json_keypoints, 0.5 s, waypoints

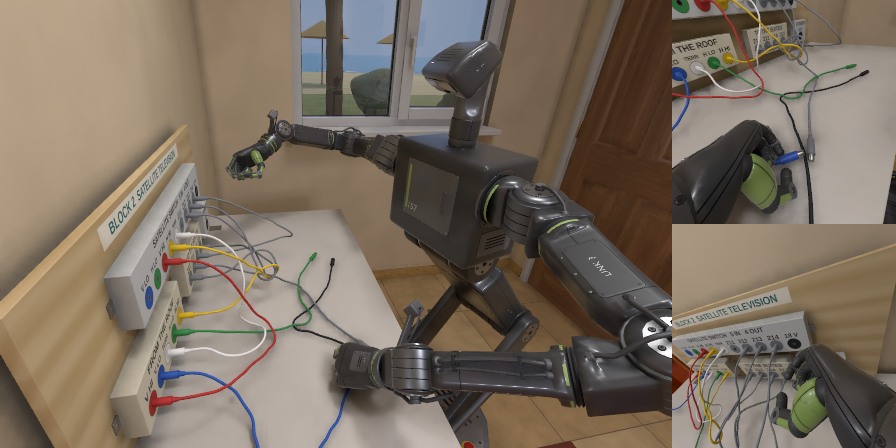R 433 -391 239, 27 77 -58, 94 -34 -1, 10, tips 17 29 106, 18 65 108, 6 44 74, -10 40 66, -21 39 59. L 354 147 -3, -38 -34 -86, -67 74 0, 10, tips 17 -29 106, 18 -64 108, 7 -44 74, -10 -40 66, -21 -39 60. Base. Camera 645 551 574, -43 -78 -45, -88 47 3
{"right": {"points": [399.9, -483.5, 308.0, 418.4, -385.9, 239.0, 446.7, -396.1, 238.8], "thumb": [17.1, 29.1, 106.2], "index": [17.5, 64.8, 107.7], "middle": [6.4, 43.6, 74.2], "ring": [-9.8, 40.2, 66.1], "little": [-21.5, 39.2, 59.4]}, "left": {"points": [399.1, 187.7, 100.4, 343.9, 158.2, -3.1, 363.8, 136.2, -3.2], "thumb": [17.4, -29.5, 106.2], "index": [17.6, -64.4, 107.8], "middle": [6.6, -43.8, 74.2], "ring": [-9.6, -39.9, 66.1], "little": [-20.9, -38.7, 59.9]}, "base": [0.0, 0.0, 0.000]}

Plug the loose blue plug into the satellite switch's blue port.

{"right": {"points": [400.1, -484.0, 307.9, 418.4, -386.5, 238.6, 446.8, -396.6, 238.5], "thumb": [16.9, 29.4, 106.4], "index": [16.9, 65.4, 108.0], "middle": [6.4, 43.8, 74.3], "ring": [-9.8, 40.2, 65.7], "little": [-21.3, 39.2, 59.3]}, "left": {"points": [399.0, 187.7, 100.2, 346.5, 155.5, -3.4, 361.4, 139.1, -3.5], "thumb": [17.6, -34.4, 106.2], "index": [18.7, -59.1, 107.6], "middle": [6.6, -43.9, 73.5], "ring": [-9.7, -39.9, 66.1], "little": [-21.4, -39.7, 58.6]}, "base": [0.0, -0.1, 0.000]}
